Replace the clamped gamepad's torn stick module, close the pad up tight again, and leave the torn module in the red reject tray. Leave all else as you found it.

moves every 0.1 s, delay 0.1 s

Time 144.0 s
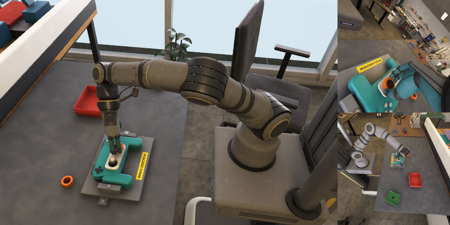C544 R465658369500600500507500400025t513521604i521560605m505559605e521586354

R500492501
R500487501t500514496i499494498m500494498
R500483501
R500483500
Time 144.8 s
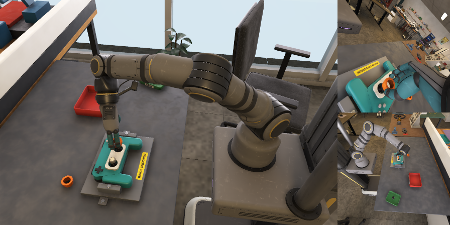C544 R465651369500600500507500400026t512522604i520561605m505560605e523583354

hold
hold
R496499503500507500500t502515496i499492498m500492497
R492499506500516500500
R483499511500533500500
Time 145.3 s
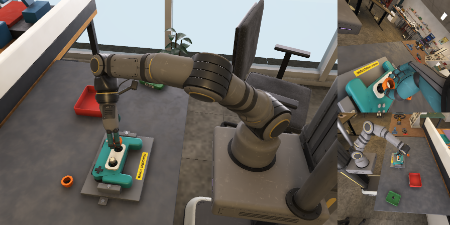C544 R465651369500600500504500400026t512522604i520560605m505559605e523583355

R476499516500548501500t502516496
R469499520500561501500
R466499523500568501500t502519494i499491498m500491497
R464499525500573500500t502520494i499490498
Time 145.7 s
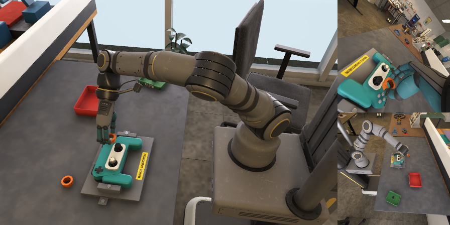C544 R457651374500600501457501410026t513521604i520560605m505559605e526582353

R464500526500574501500
R463503526500575501500
R464508525500574501500
R466518523500568502500
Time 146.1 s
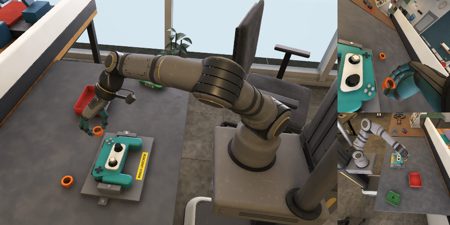C544 R447652381502600500406502465025t513522604i520560605m505559605e527584345

R470528519501559502500
R478537514501543502500
R486541509501527502500
R493538505501514501500
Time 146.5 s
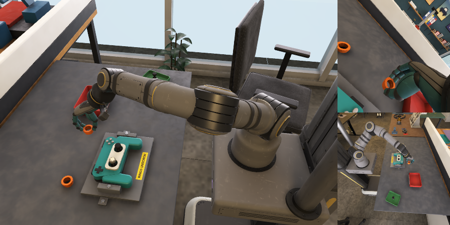C544 R438660387501600499403501524025t513522604i520560605m505559605e523595337

R497530503
R499519501
R500510501
hold
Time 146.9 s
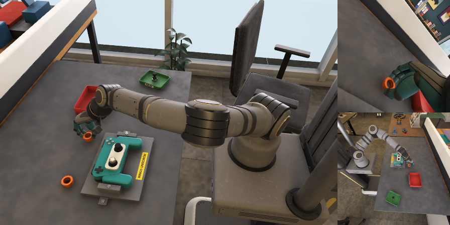C544 R437669388501600500405501532025t513522604i520560605m505559605e521599336

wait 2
R500501501500500500500t500510498i499495499m500495499
Rt500501500i500499500m500499500
Rt500499500i500501500m500501500
Rt500499500i500502500m500502500
Rt500499500i500502500m500502500
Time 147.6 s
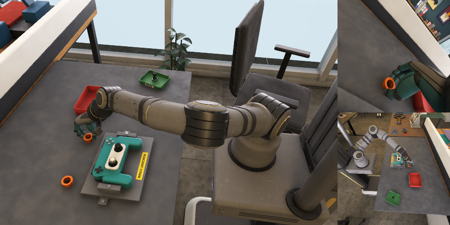C544 R437669388500600500405500532029t513520605i520562605m505560605e521599336

Rt500498500i500503500m500503500
Rt500491500i500506500m500506500
Rt500492500i500505500
Ri500502500
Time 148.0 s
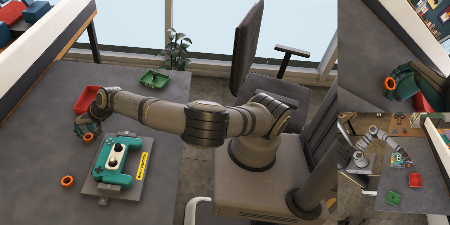C544 R437669388500600500405500532039t513515605i520566605m505565605e521599336

Rt500498500
hold
hold
Rm501500500
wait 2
R500493500
R501485500
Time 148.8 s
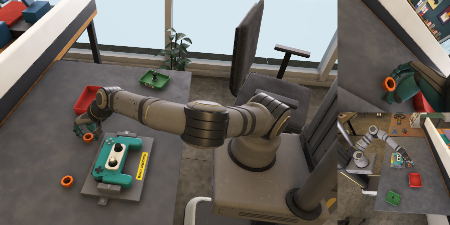C544 R437669388500600500405500532044t513511605i520567605m506567605e521599336

R503473498
R508464494500499500500
R518460484500496500500
R530461473500494500500
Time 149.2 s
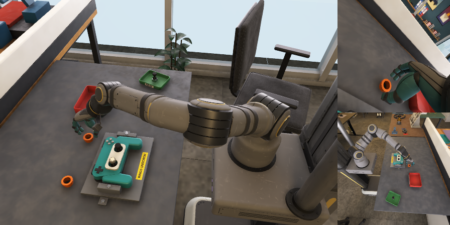C544 R438662386500600500405500531044t513511605i520567605m506567605e525595335

R542472462500492500500
R550483455500491500500
R553492453500490499500e560478478
R551497455499490499500e558484481
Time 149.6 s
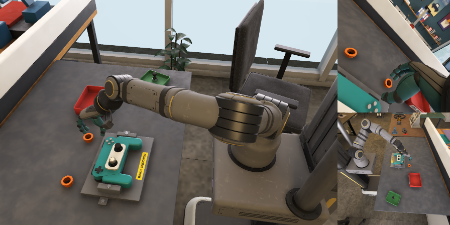C544 R450653375499600500403499524044t513511605i520567605m506567605e541586328

R542500463499492499500e548490486
R531501473499494499500
R518501484
R509500493500498499500
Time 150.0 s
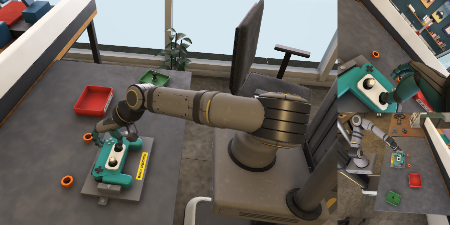C544 R462652364499600500401499515044t513511605i520567605m506567605e554583324

R503500498
R501500500
hold
hold
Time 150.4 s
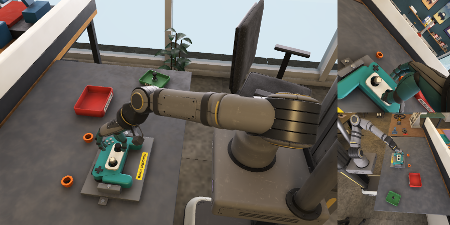C544 R464653363500600500401500514044t513511605i520567605m506567605e555583324

Ri500501500
Rt500495501i498506501m499491496
Rt500487501i496514501m498478484
Rt500482499i495518499m499473468
Rt500484497i495514497m501481465
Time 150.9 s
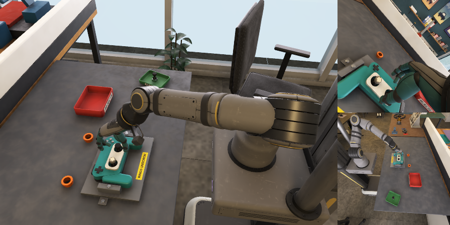C544 R464653363500600500401500514051t513499606i517581606m504545588e555583324

Rt500490498m501492476
hold
Rm500499495
hold
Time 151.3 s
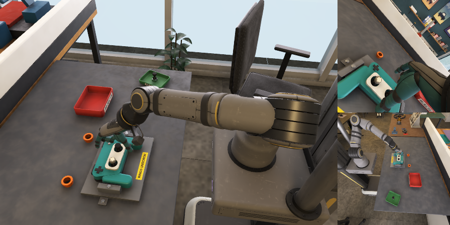C544 R464653363500600500401500514061t512490603i513588604m505537564e555583324

Rm500500499
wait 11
R500502501t500504501i499498501
R500505501500501500500t500509500i499489498
R500510501500502500500t500513495i499482489
R499514501t500513489i500485487
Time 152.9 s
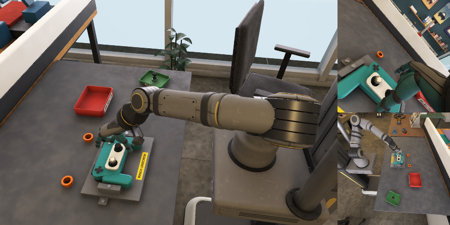C544 R464653363500600500401500515050t512496604i512580604m505537563e555583324

R499518500500502500500t500511489i500495494
R499521500t500504498i500499501m500500499
R500521501t500500497i500499498m500499500
R500520501t500501497i500501499
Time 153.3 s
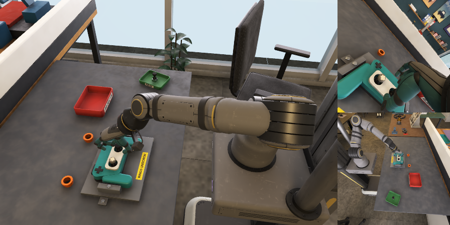C544 R464659362500600500401500516033t513508595i512570595m505537562e553584324

R500516501t500502499i500499500m500500499
R500512501t500505499i501496499m500500497
Rt500500499i500501500m500501500
Rt500501499i500499500m501500500
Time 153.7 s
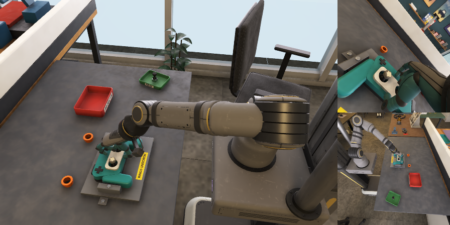C544 R464664362500600500401500517029t513511593i513567593m505536561e551584325

Rt500503499i500498499m500500498
hold
Rm500500497
Rt501505498i501495498m500500497
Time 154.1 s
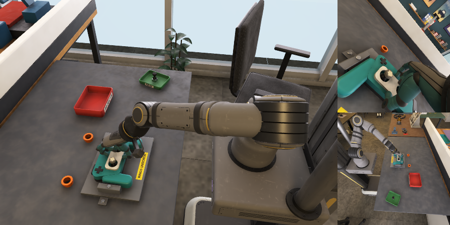C544 R464664362500600500401500517026t513513591i513566592m505537559e551584325

hold
Rt501504499m500500497
Ri500497500
Rm500500498
Rt500504500i500496500m500501498
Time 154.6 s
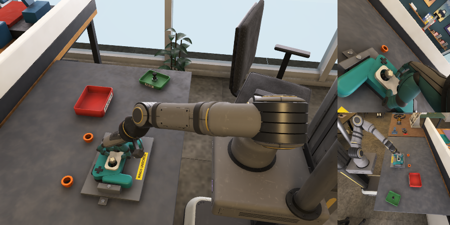C544 R464664362500600500401500517023t514515590i513564591m505537555e551584325

Rt500504499
hold
R500499501
R500497501500499500500
R501494502
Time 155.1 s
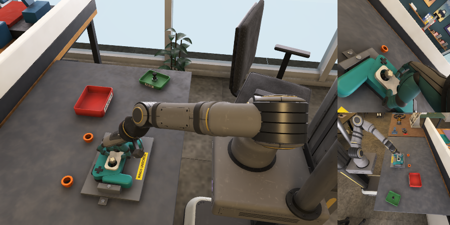C544 R464664362500600500401500516023t513516590i513564591m505538553e551584325

R501491502500498500500
R501487502
R501485501
R500483501t500504500i501495499
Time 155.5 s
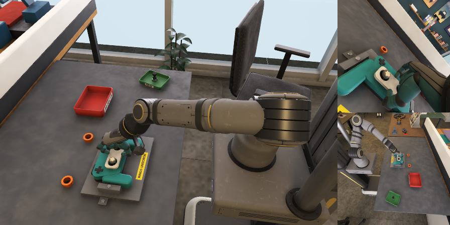C544 R464661363500600500401500515022t513516590i513564592m505538553e553583325

R500483501
R500484501
R500486501
R499488501
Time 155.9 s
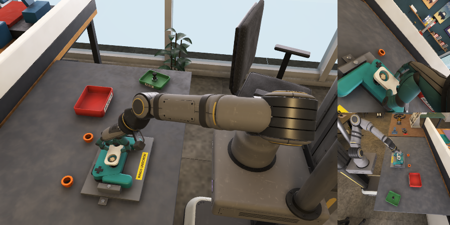C544 R465656363500600500401500515022t513516591i514563592m505538553e554582325

R499491501e502501498
Re500502498
hold
hold
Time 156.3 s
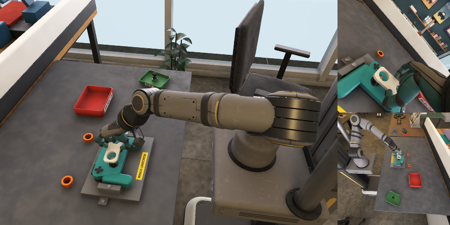C544 R464654363500600500401500515022t513516591i514563592m505538553e555583324

hold
R494499502
R486498503
R471498505499499500500
R457499507
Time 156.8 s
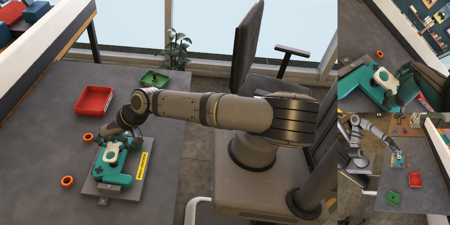C544 R462653363500600500401500515022t513516591i514563592m505538553e552583325

R445501509e451518509
R439506510
R438515510
R442524510
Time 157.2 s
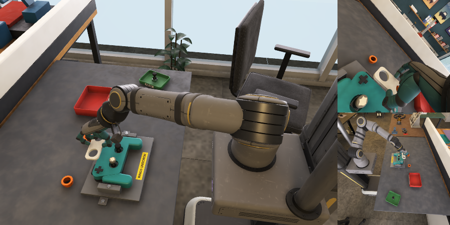C544 R446654365501600500401501514022t513516591i514563592m505538553e537589328

R453533508
R467539506
R481541504
R491540503500500501500
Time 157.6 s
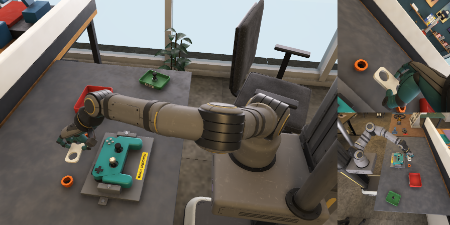C544 R432663367501600500401501514022t513516591i514563592m505538553e525598332

R496532502
R499524501
R500514501
hold
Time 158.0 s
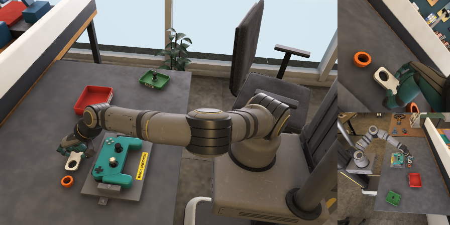C544 R431673368500600500401500514022t513516591i514563592m505538553e522601333

hold
hold
Rt500504499i500497499
Rt500501500i500499500
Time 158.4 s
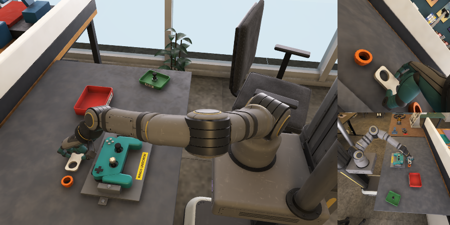C544 R431674368500600500401500514023t513515591i514563591m505538553e522601333

Rt500499500i500501500
hold
Rt500498500i500502501
Rt500497500i500503501
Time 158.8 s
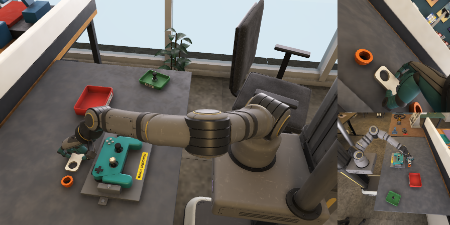C544 R431674368500600500401500514024t513514591i514564591m505538553e522601333

Rt500494500i499506501m500500501
Rt499496500m500499504
Rt498498500i499503500m500499506
Rt500499500m500499506
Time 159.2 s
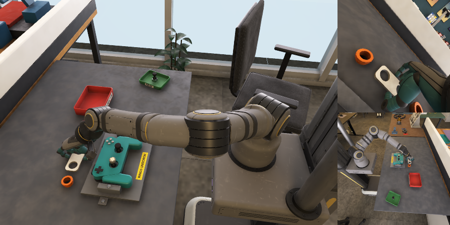C544 R431674368500600500401500514032t513509591i513570592m505537556e522602333

Rm500500505
Rt501500500
hold
Rm500500501
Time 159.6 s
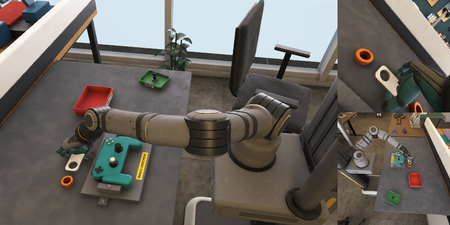C544 R431674368500600500401500514032t513509591i513570592m505536562e522602333

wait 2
R500494501
R500487500t500502499i500497500
R503474499t500504499i500495500
R508463497
R520455494t501505500i501495500
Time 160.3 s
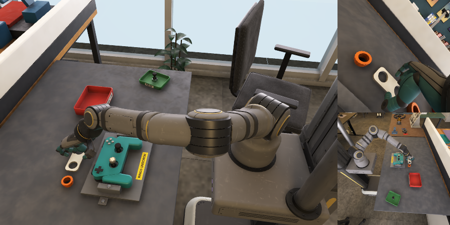C544 R431670367500600500401500514028t513512590i513567592m505536562e524599332

R533452489t501504500i501495500
R549456483t500504500
R560465480e560469480
R564478478t500499500
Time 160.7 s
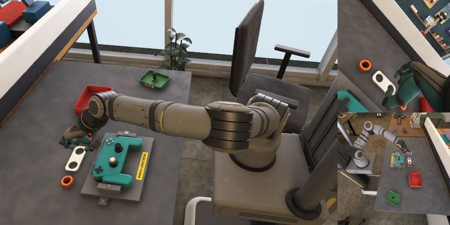C544 R441656364499600500401499514020t513516590i514561592m505536562e538589327

R562489479500501499500t500499500i500497499m500500499
R551497483i499500500m500501500
R537501488i500499500m500501500
R522502494t501502500i500501500m500500501
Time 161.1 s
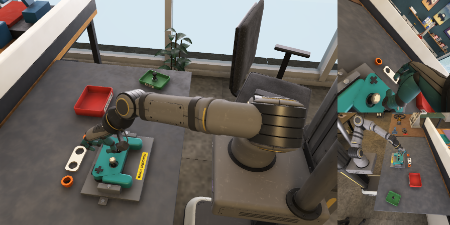C544 R459652357499600500401499514020t513516590i514560591m505537562e554584323

R511501497i500501500
hold
hold
hold
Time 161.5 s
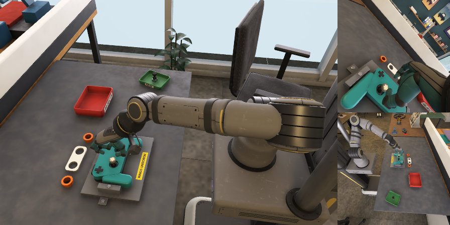C544 R463652356500600500401500515019t514517590i514561591m505537563e557584323

hold
R500502501
R500505502
R500511502
R500515502
